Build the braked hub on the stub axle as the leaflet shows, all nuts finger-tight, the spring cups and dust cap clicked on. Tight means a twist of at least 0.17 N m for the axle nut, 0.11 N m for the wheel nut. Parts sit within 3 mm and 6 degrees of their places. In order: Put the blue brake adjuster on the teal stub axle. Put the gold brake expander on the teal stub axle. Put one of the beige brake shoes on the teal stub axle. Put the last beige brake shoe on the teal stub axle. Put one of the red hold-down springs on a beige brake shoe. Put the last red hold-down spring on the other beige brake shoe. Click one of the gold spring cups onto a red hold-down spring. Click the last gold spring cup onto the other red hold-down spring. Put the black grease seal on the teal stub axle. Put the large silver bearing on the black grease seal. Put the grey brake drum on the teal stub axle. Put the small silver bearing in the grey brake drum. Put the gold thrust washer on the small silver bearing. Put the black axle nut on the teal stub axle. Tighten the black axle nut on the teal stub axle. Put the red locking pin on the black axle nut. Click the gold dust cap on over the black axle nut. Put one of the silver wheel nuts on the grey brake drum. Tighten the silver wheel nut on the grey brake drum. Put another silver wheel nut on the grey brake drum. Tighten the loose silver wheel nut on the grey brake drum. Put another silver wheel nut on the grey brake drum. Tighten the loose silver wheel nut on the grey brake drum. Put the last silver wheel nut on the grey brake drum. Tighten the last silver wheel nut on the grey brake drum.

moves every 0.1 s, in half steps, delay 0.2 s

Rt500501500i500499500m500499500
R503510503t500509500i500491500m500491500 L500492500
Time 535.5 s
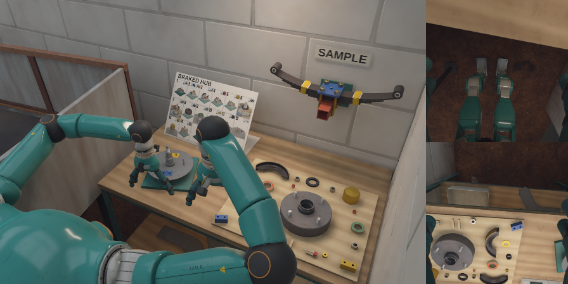C537 R501670407499600501407499537126t500425646i512574647m488574647e525637341 L445714471500600500593500463126t500575645i512426647m488426647e370658485

R506526508500496500500t500512500i500488500m500488500 L500478500
R513552512500494500500t500511500i500489500m500489500 L500456500
R520578517500490500500t500508499i500490499m500490499 L500436500
R521594522500488500500t500506500i500489500m500489500e534574521 L503422500
R521600522500490500500t500506500i500489500m500489500e522562510 L500418500
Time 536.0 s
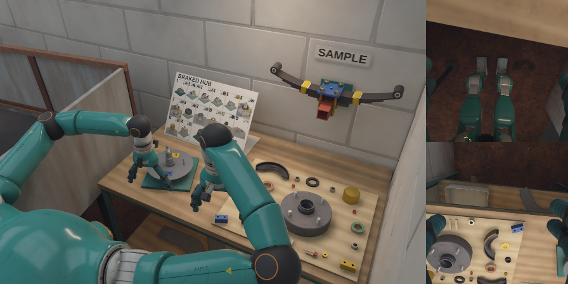C537 R503678409499600500406499534106t500438646i512561647m488561647e528641343 L444707471500600500593500463126t500575645i512426647m488426647e370656484

R517600517499492498500t500506500i500488500m500488500e517552501 L499428498
R510596512502494499500t500507500i500489500m500489500e506532498 L500452500
R506582508502496499500t500508500i500490500m500490500e502518490 L501474502
R504560505t500508500i500495500m500495500e503518497 L500490500
R501532504t500509500i500496500m500496500 L500496500
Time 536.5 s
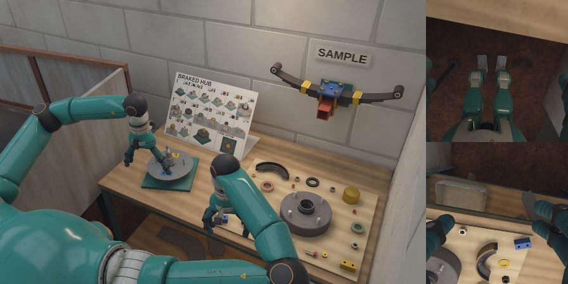C537 R507705414499600500404499526080t500447646i512544647m488544647e534657345 L445690471500600500593500463126t500575645i512426647m488426647e371646481

R500514500t500509500
R500502500t500502500i500495500m500495500
Rt500514498i500487498m500487498
Rt500505499i500497499m500497499
Rt500501500i500504500m500504500
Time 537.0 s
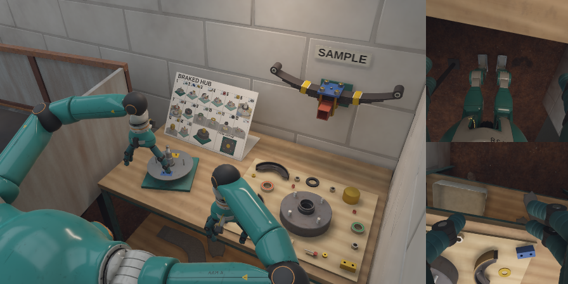C537 R508711414500600500403500526063t500458646i512537647m488537647e535660345 L445689471500600500593500463126t500575645i512426647m488426647e371645481

hold
hold
R499504511500498500500e503500510
R498510525t500499500e508506528
R498518544500496500500e517546554 Le500500500
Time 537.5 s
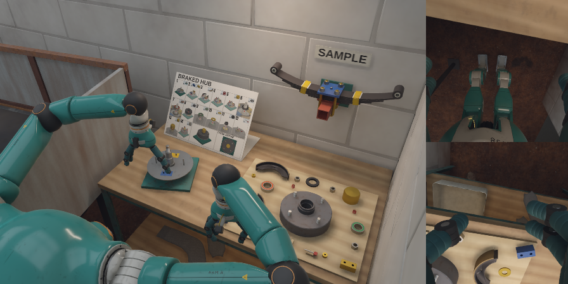C537 R508711414500600500403500526061t500461646i512539646m488539646e535660345 L445689471500600500593500463126t500575645i512426647m488426647e371645481

R495526562500494500500
R492532577500494500500e513582593
R492534587500492500500e502548595
R490536594500492500500e495530593
R490538597502492499500e488524591
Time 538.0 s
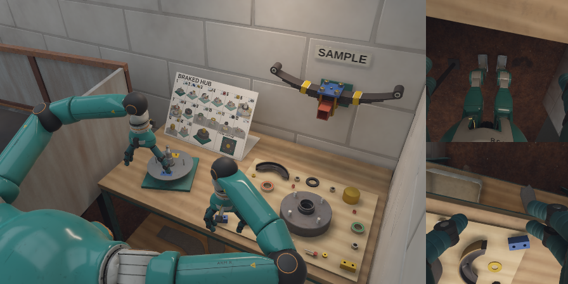C537 R506718430499600500402499521062t500460646i512539646m488539646e538673361 L445689471500600500593500463126t500575645i512426647m488426647e371645481

R490538594502492499500e483530585
R492538590502492499500
R493534579500492500500
R495524559
R497514537503496500500
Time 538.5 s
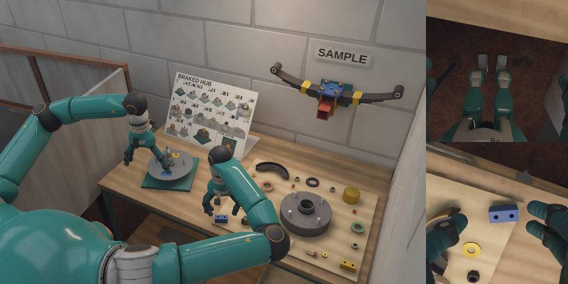C537 R504728455500600499401500513062t500460646i512539646m488539646e534682386 L445689471500600500593500463126t500575645i512426647m488426647e371645481

R500506516
hold
hold
hold
R498512494
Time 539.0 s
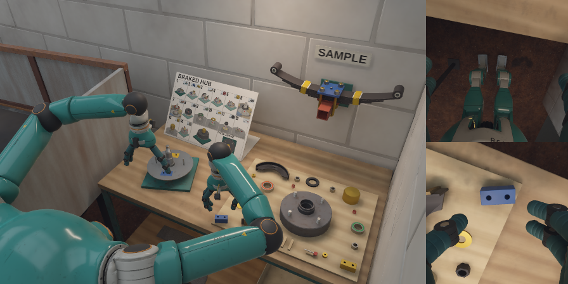C537 R503731462500600500401500510062t500460646i512539646m488539646e531685394 L445689471500600500593500463126t500575645i512426647m488426647e371645481

R495522488
R496528485
R497530487500498500500
R499532493
R500528497
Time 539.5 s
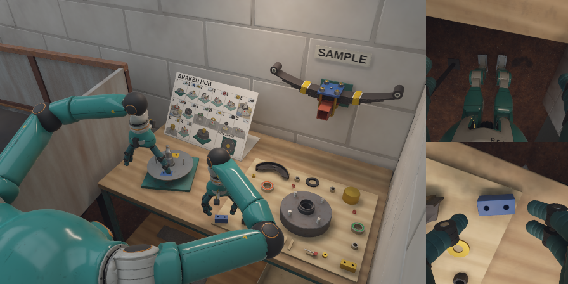C537 R502735460500600500401500510062t500460646i512539646m488539646e532687392 L445689471500600500593500463126t500575645i512426647m488426647e371645481

R500524500
R500522500
R500514500
hold
hold
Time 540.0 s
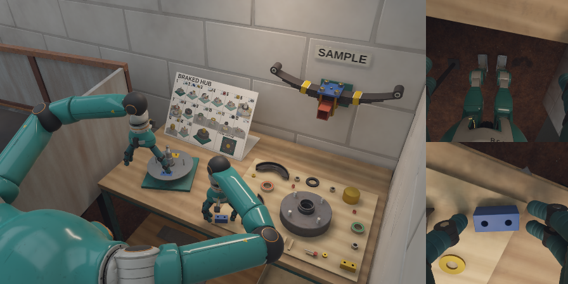C537 R502742459500600500400500510062t500460646i512539646m488539646e532690390 L445689471500600500593500463126t500575645i512426647m488426647e371645481

Rt500504500i500496500m500496500
Rt500505500i500495500m500495500
Rt500505500i500495500m500495500
Rt500505500i500495500m500495500
Rt500505500i500495500m500495500
Rt500505500i500495500m500495500
Rt500505500i500495500m500495500
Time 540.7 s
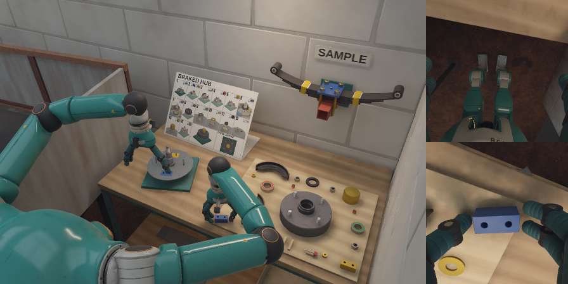C537 R502743459500600500400500510051t500465646i512534647m488534647e532690390 L445689471500600500593500463126t500575645i512426647m488426647e371645481

Rt500501500i500495500m500495500
Ri500499500m500499500
Rt500504499i500498499m500498499
Rt500509498i500496499m500496499
Rt500511498i500494499m500494499
Rt500510498i500494499
Ri500493499m500493499
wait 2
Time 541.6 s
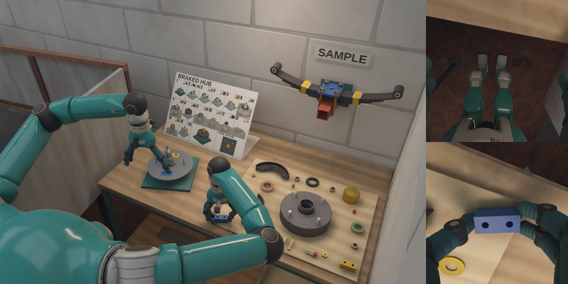C537 R502743459500600500400500510041t500471646i512529647m488529647e532690390 L445689471500600500593500463126t500575645i512426647m488426647e371645481

R494494502500490500500
R485486504500478500500
R474476509500464500500
R463468512500450500500
R458462515500440500500
R456460513499436498500
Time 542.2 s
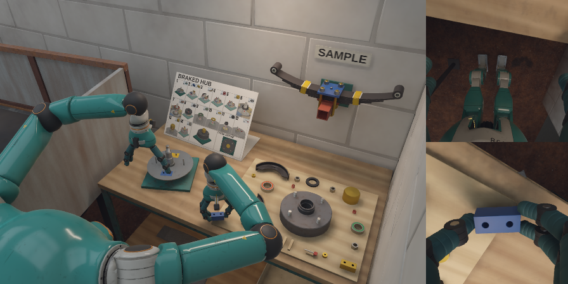C537 R498739460500600500401500489041t500471646i512529647m488529647e531689392 L445689471500600500593500463126t500575645i512426647m488426647e371645481

R456462513500438500500e489470533
R461464512500444500500e490462529
R471472509500458500500e492472522
R481482505498472501500
R491492502498486501500
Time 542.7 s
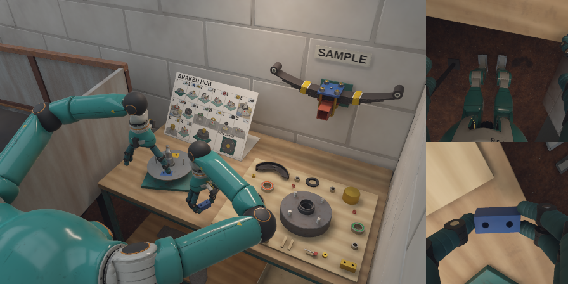C537 R487729464500600500421500438041t500471646i512529647m488529647e528683401 L445689471500600500593500463126t500575645i512426647m488426647e371645481

hold
hold
hold
B506499496
B516498490
B528497483
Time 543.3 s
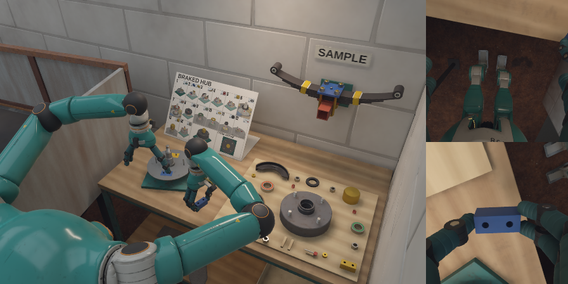C537 R485728464500600500427500431041t500471646i512529647m488529647e527681403 L445689471500600500593500463126t500575645i512426647m488426647e371645481

B538496477
R502502506 B547494472
B554493467
B560492464
B564491461
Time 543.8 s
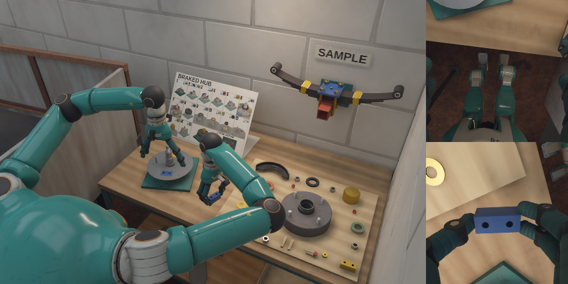C537 R499728472500600500423500437041t500471646i512529647m488529647e537681408 L459689482500600500590500456126t500575645i512426647m488426647e387645497

B566491460
B565491460
B562491462
B558492464
B551493468
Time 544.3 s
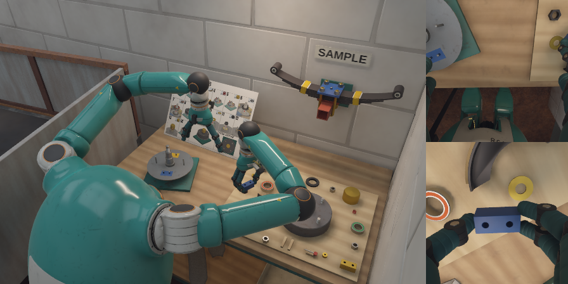C537 R531728486500600500414500449041t500471646i512529647m488529647e559681417 L493689501500600499583500444126t500575645i512426647m488426647e423645526

B543494473
B534496480
B524498486
B512499492
L495498497
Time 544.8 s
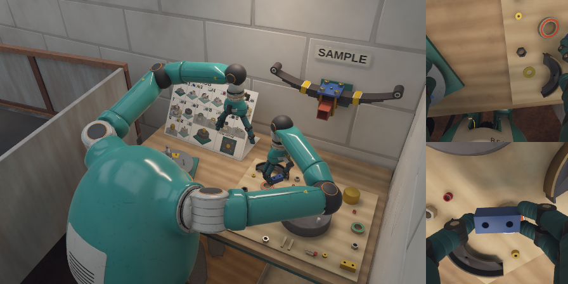C537 R557728493499600500409499459041t500471646i512529647m488529647e577681422 L521689513500600499576500435126t500575645i512426647m488426647e454645545

R496496495501500498500
hold
hold
hold
hold
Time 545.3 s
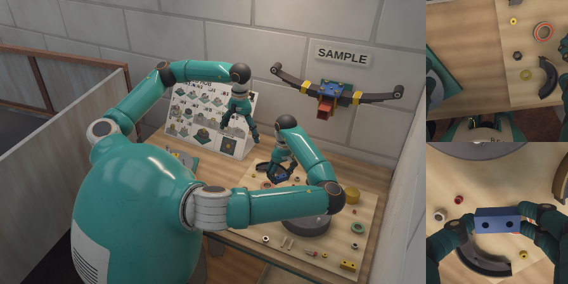C537 R559727493500600500408500460041t500471646i512529647m488529647e578681422 L523689513500600500575500434126t500575645i512426647m488426647e458645547

hold
R482498503500488500500 L488490509504496498500
R461498507500474500500 L473478522509492496500
R433496512500456500500e493490531 L452460534514486492500
R410494515500440500500e491480543 L437446544518480490500e427450522
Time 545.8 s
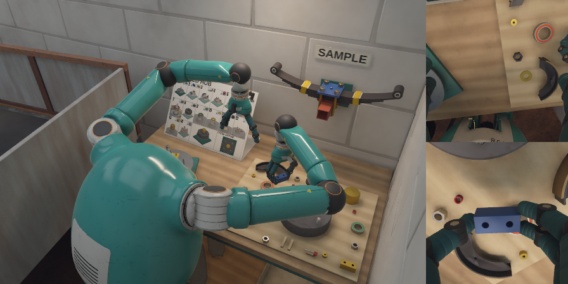C537 R558727493500600500410500457041t500471646i512529647m488529647e578681422 L523688514501600501576500435126t500575645i512426647m488426647e457645548

R398492517500432500500e486486556 L429438551519478488500e412436516
R394494514498430499500 L426436552520478486500
R396492515499428502500e476488569 L427436550520478486500
R395492517499428502500e472476572 L427438553520478486500e410458503
R393492516500428500500e463482578 L427436553521478484500e404456494
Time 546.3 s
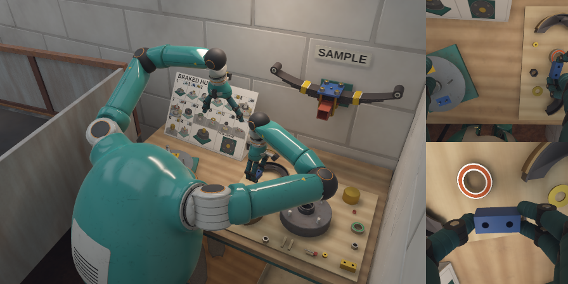C537 R535726497501600500445500416041t500471646i512529647m488529647e575679435 L507674526510598518586500449126t500575645i512426647m488426647e437632553

R395492517500430500500e456494579 L427436550519478483500e406468494
R395492517499430502500 L426438552519478483500
R395492517499428502500 L426436552518480481500
R393494516500428500500 L427438553518480481500
R393492516500428500500 L426438552518480481500
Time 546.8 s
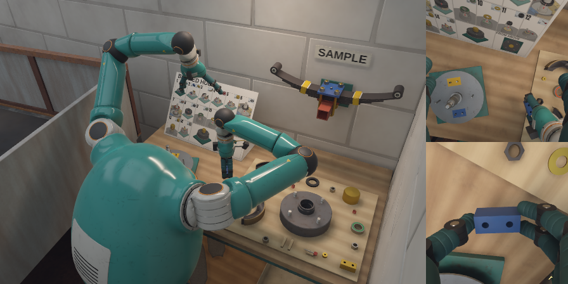C537 R506724502500600500510500401041t500471646i512529647m488529647e565676456 L487657541519591538594494467126t500575645i512426647m488426647e412624553

R393492516499428502500 L426438552518480478500
R393492516499430502500 L427436553516480477500
R395492517500430500500 L427438553516482477500
R395492517500428500500 L429438551516484477500e426516480
R396492516499430502500 L429440551516484477500
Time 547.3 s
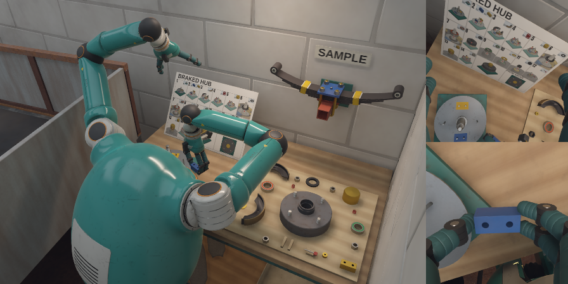C537 R477722506500600500570499429041t500471646i512529647m488529647e545674476 L468639556528578556596478483126t500575645i512426647m488426647e389626551

R407496513499436502500 L433444547516484477500
R434510510500456500500 L448458537513488482500
R466522506502476501500 L467470525508492486500
R487518502 L485484514
hold
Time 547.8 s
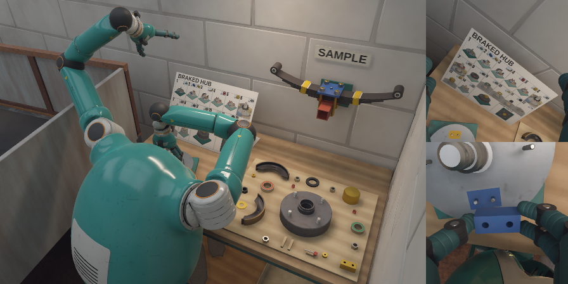C537 R452722510501600499598499480041t500471646i512529647m488529647e522671486 L450624569535563569591459491126t500575645i512426647m488426647e372632547

hold
hold
R496506507500498500500
R495514513500496500500
R494520510500496500500
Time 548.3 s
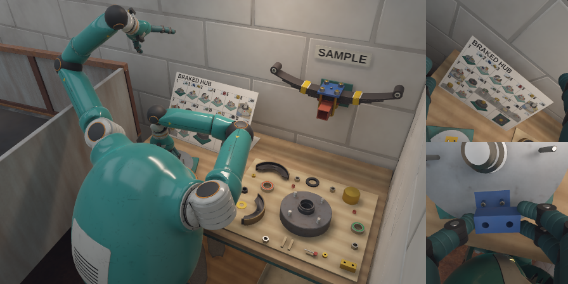C537 R450724510500600500599500484041t500471646i512529647m488529647e521673487 L448622571535561571590457492126t500575645i512426647m488426647e371633546

R497522505
R499522502
R500518500
R500510500
R500504500
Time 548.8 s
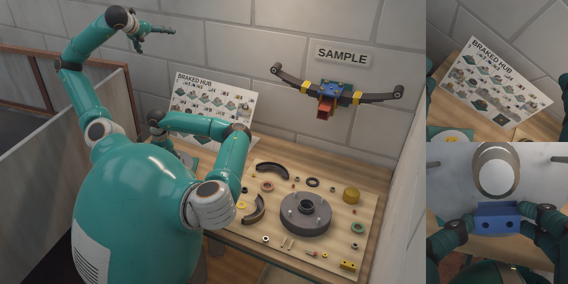C537 R449730512500600500599500486041t500471646i512529647m488529647e519675487 L448622571535561571590457492126t500575645i512426647m488426647e371633546

hold
hold
R500500500500498500500t500506499i500494499m500494499
Rt500502500i500498500m500498500
Rt500499500i500501500m500501500
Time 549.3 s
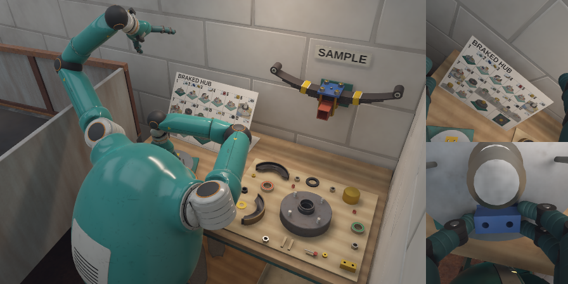C537 R449731512500600500599500487041t500471646i512529647m488529647e519676487 L448622571535561571590457492126t500575645i512426647m488426647e371633546

R500500500500502500500t500498500i500502500m500502500
R500500500500500500500t500497500i500503500m500503500
R500496500t500496500i500504500m500504500
R500482500t500493500i500506500m500506500
R503464499500502500500
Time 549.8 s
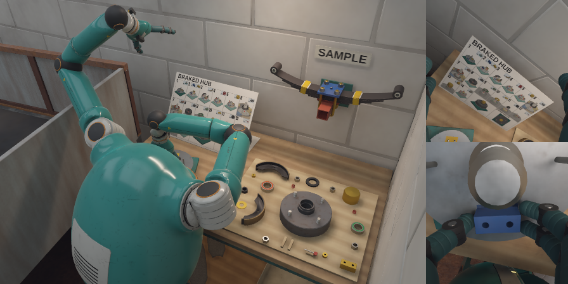C537 R449731512500600500599500487046t500468646i512531647m488532647e520676487 L448622571535561571590457492126t500575645i512426647m488426647e371633546

R518446492500512500500
R538438483500522500500
R567460472500538500500e567462477
R591490463500552500500e591472463
R601502457500560500500
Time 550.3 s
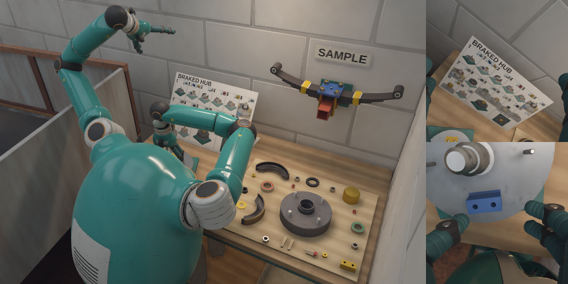C537 R455719510500600500597500475058t500462646i512536647m488537647e524670486 L448622571535561571590457492126t500575645i512426647m488426647e371633546

R601504457500560500500
R601502457498558499500
R602504456498558499500
R602504456500560500500
R601504457500560500500
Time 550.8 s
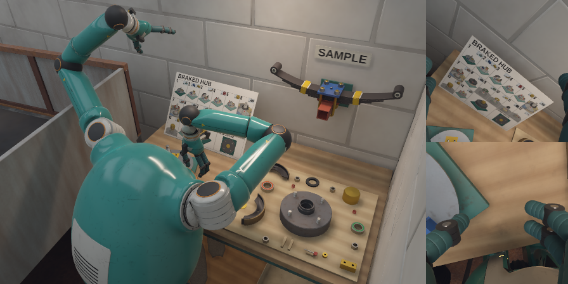C537 R482719498500600500570500428058t500462646i512537647m488537647e549667472 L448622571535561571590457492126t500575645i512426647m488426647e371633546

R599502458498558499500
R601502457498558499500
R601504457498558499500
R600504456500558500500
R599502454501558498500
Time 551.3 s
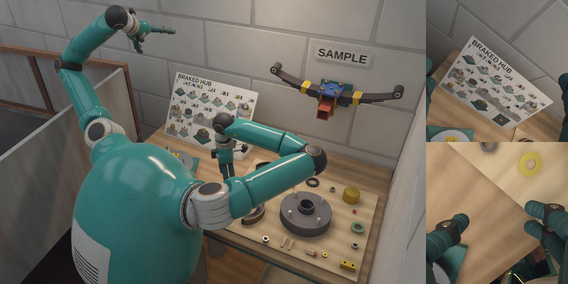C537 R510720487500600500521500402058t500462646i512537647m488537647e570668447 L448622571535561571590457492126t500575645i512426647m488426647e371633546

R597502450499558497500
R593502443498560499500
R587504438500560500500
R584504431500558500500
R582502427500558500500
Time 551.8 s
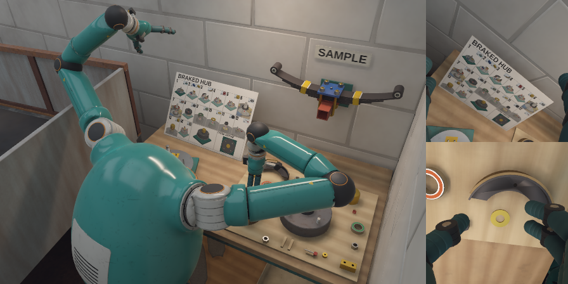C537 R536721473500600500465500406058t500462646i512537647m488537647e580666415 L448622571535561571590457492126t500575645i512426647m488426647e371633546

R578502425500558500500
R578502423500558500500
R578502423500560500500
R578502423498560499500
R578504423498558499500
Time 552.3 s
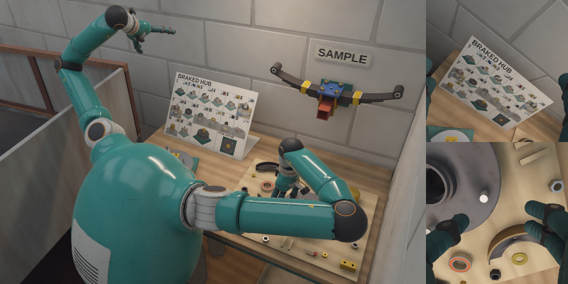C537 R558722452500600500421500439058t500462646i512537647m488537647e574658381 L448622571535561571590457492126t500575645i512426647m488426647e371633546

R577502424501558498500
R578502423501558498500
R578502423500558500500
R577502424500558500500
R576504426500558500500
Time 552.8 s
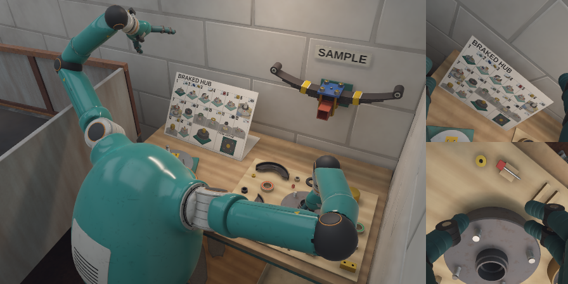C537 R580723431500600500400500490058t500462646i512537647m488537647e560646362 L448622571535561571590457492126t500575645i512426647m488426647e371633546

R575514428500556500500
R565524436500548500500e495502493
R542534460498530499500
R518538485499514497500
R503526495
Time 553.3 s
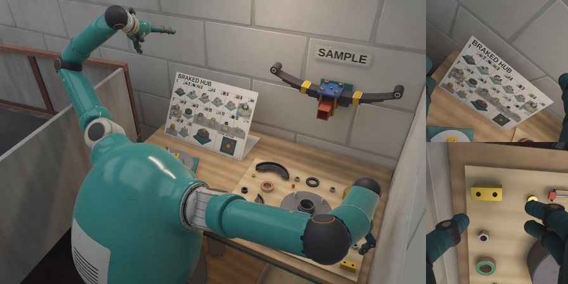C537 R599727412499600500408499539058t500462646i512537647m488537647e554642357 L448622571535561571590457492126t500575645i512426647m488426647e371633546

hold
hold
hold
R501508498t500498500i500502500m500502500
R500518496500502500500
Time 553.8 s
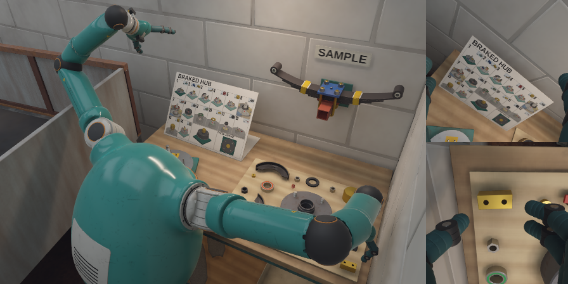C537 R600731411500600500409500542058t500462646i512537647m488537647e555643358 L448622571535561571590457492126t500575645i512426647m488426647e371633546

R500524493
R500524493
R500526496500502500500i500501500
R502530497
R501532498
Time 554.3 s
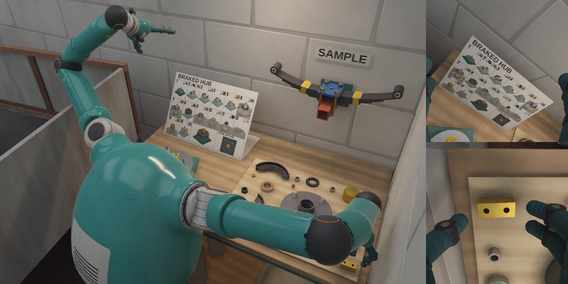C537 R600736410500600500410500543061t500460646i512538647m488538647e556644358 L448622571535561571590457492126t500575645i512426647m488426647e371633546

R501528498
R501516498
hold
hold
Rt500504500i500496500m500496500
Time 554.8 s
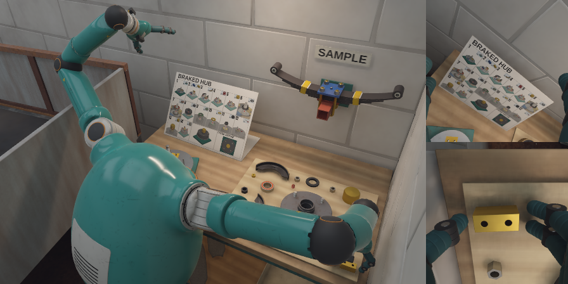C537 R600742409501600500410501544061t500460646i512539647m488538647e558646359 L448622571535561571590457492126t500575645i512426647m488426647e371633546

Rt500505500i500495500m500495500
Rt500505500i500495500m500495500
Rt500505500i500495500m500495500
Rt500506500i500495500m500495500
Rt500506500i500494500m500494500
Rt500506500i500494500m500494500
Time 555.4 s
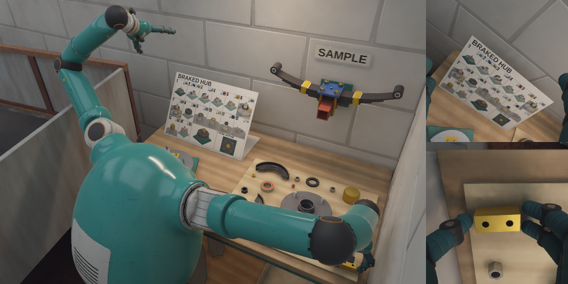C537 R600742409500600500410500544049t500467646i512533647m488533647e558646359 L448622571535561571590457492126t500575645i512426647m488426647e371633546

Rt500501500i500494500m500494500
Rt500504499i500498499m500497499
Rt500507498i500496499m500495499
Rt500512497i500494498m500494498
Rt500511497
Ri500492498m500492498
R500500500
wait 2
R500484500
R499466502
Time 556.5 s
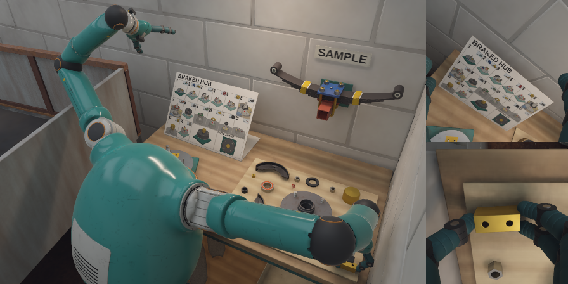C537 R600742409500600500410500544041t500471646i512529647m488529647e558646359 L448622571535561571590457492126t500575645i512426647m488426647e371633546

R491444507
R479432516500498500500
R456446539500496500500
R434468561499496502500
R425482569499496502500
